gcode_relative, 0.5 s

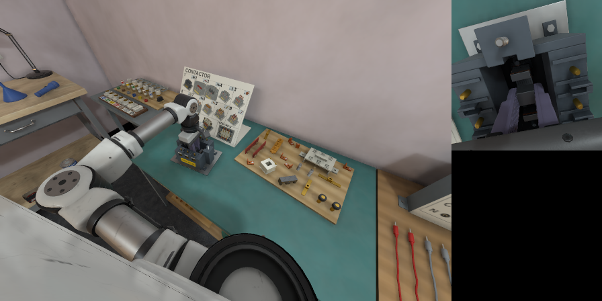R 642 316 54, 0 0 -100, -99 10 0, 22. Base. Head 20 47. Camera 245 27 551, 64 23 -73, 34 -94 0

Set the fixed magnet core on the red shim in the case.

G91 G1 X0.0 Y0.2 Z-7.5 A0.0 B0.0 C0.0 S13.0
